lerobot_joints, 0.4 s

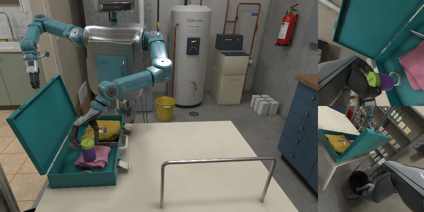R joints 45 109 -57 133 97 -33 -10, 334 -360 1043, 0 0 -100, 82 57 0, 34, tips 15 23 124, 21 71 125, 4 71 126. L joints 78 28 -81 68 70 -45 -21, 653 149 975, 28 19 -94, -56 83 0, 44, tips 15 -16 125, 21 -75 125, 4 -75 125. Torso joints 369. Base. Camera 1232 596 1477, -86 -23 -45, -27 96 1
{"right_j1.pos": 44.9, "right_j2.pos": 108.7, "right_j3.pos": -56.7, "right_j4.pos": 133.3, "right_j5.pos": 97.1, "right_j6.pos": -32.6, "right_j7.pos": -10.2, "right_grip.pos": 35, "right_thumb_x.pos": 15.1, "right_thumb_y.pos": 22.6, "right_thumb_z.pos": 124.0, "right_index_x.pos": 20.8, "right_index_y.pos": 71.1, "right_index_z.pos": 125.3, "right_middle_x.pos": 3.9, "right_middle_y.pos": 71.3, "right_middle_z.pos": 125.5, "left_j1.pos": 78.0, "left_j2.pos": 28.2, "left_j3.pos": -80.7, "left_j4.pos": 67.6, "left_j5.pos": 69.5, "left_j6.pos": -44.7, "left_j7.pos": -21.4, "left_grip.pos": 46, "left_thumb_x.pos": 15.3, "left_thumb_y.pos": -16.1, "left_thumb_z.pos": 124.6, "left_index_x.pos": 21.0, "left_index_y.pos": -74.8, "left_index_z.pos": 125.5, "left_middle_x.pos": 4.3, "left_middle_y.pos": -75.3, "left_middle_z.pos": 125.2, "t1.pos": 368.7, "forward.pos": 0.0, "left.pos": 0.0, "turn_left.pos": 0.0}

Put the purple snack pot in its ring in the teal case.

{"right_j1.pos": 44.9, "right_j2.pos": 108.7, "right_j3.pos": -56.7, "right_j4.pos": 133.3, "right_j5.pos": 97.1, "right_j6.pos": -32.5, "right_j7.pos": -10.2, "right_grip.pos": 35, "right_thumb_x.pos": 15.3, "right_thumb_y.pos": 22.5, "right_thumb_z.pos": 124.5, "right_index_x.pos": 20.8, "right_index_y.pos": 71.2, "right_index_z.pos": 125.3, "right_middle_x.pos": 4.0, "right_middle_y.pos": 71.4, "right_middle_z.pos": 125.5, "left_j1.pos": 76.4, "left_j2.pos": 20.5, "left_j3.pos": -79.9, "left_j4.pos": 54.3, "left_j5.pos": 71.1, "left_j6.pos": -41.4, "left_j7.pos": -26.8, "left_grip.pos": 30, "left_thumb_x.pos": 16.4, "left_thumb_y.pos": -35.6, "left_thumb_z.pos": 121.4, "left_index_x.pos": 20.3, "left_index_y.pos": -62.4, "left_index_z.pos": 123.2, "left_middle_x.pos": 4.3, "left_middle_y.pos": -68.4, "left_middle_z.pos": 123.7, "t1.pos": 368.7, "forward.pos": 0.0, "left.pos": -0.2, "turn_left.pos": 0.0}
